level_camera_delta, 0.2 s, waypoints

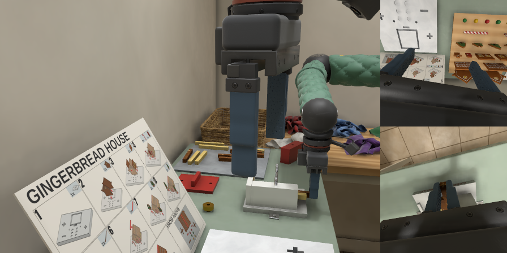R 318 410 859, 1 100 0, -26 0 -97, 12. L 71 107 340, 0 100 0, -43 0 -90, 110. Base. Camera 453, 0 25 97, 100 2 0

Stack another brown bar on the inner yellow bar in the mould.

R489500501500500500499 L500500500 B500500500
